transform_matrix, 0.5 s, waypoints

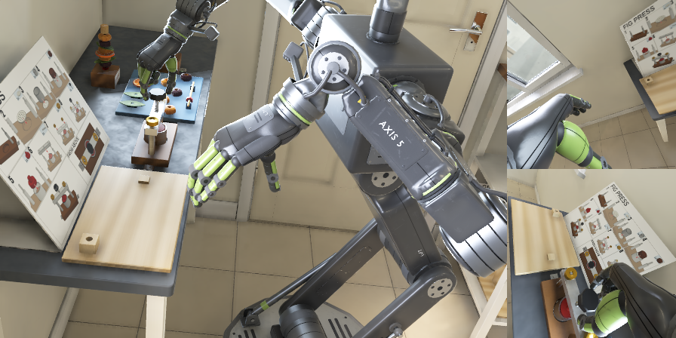R 435 -260 155, -1 -1 -100, 89 45 -2, 31, tips 15 15 124, 15 79 125, 6 43 74, -10 40 66, -21 39 59. L 407 358 325, 0 -1 -100, -100 0 0, 96, tips 15 12 123, 21 -106 124, 4 -106 125, -13 -107 122, -28 -104 102. Base. Camera 613 987 806, -28 -78 -56, -96 26 13
right matrix: -0.448 0.894 -0.011 0.435 0.894 0.448 -0.011 -0.260 -0.005 -0.015 -1.000 0.155; gripper: 0.031; thumb: 0.015 0.015 0.124; index: 0.015 0.079 0.125; middle: 0.006 0.043 0.074; ring: -0.010 0.040 0.066; little: -0.021 0.039 0.059
left matrix: 0.000 -1.000 0.002 0.407 -1.000 0.000 -0.005 0.358 0.005 -0.002 -1.000 0.325; gripper: 0.096; thumb: 0.015 0.012 0.123; index: 0.021 -0.106 0.124; middle: 0.004 -0.106 0.125; ring: -0.013 -0.107 0.122; little: -0.028 -0.104 0.102
base: 0.000 0.000 0.000

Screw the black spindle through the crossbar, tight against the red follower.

right matrix: -0.449 0.893 -0.009 0.435 0.893 0.449 -0.017 -0.261 -0.011 -0.015 -1.000 0.155; gripper: 0.024; thumb: 0.015 0.019 0.124; index: 0.015 0.074 0.125; middle: 0.006 0.043 0.075; ring: -0.010 0.040 0.065
left matrix: 0.000 -1.000 0.002 0.407 -1.000 0.000 -0.006 0.358 0.006 -0.002 -1.000 0.325
